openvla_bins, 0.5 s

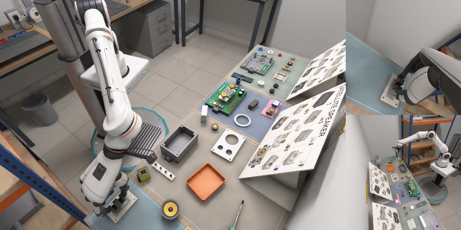R -188 282 681, 6 66 75, -62 61 -49, 29, tips 21 33 176, 21 103 178, 9 64 89, -14 61 79, -31 60 72. Camera 1609, -5 -66 -75

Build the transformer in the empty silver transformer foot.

129 127 129 128 128 128 25 128 128 128 128 128 128 128 128 128 128 128 128 128 128 128
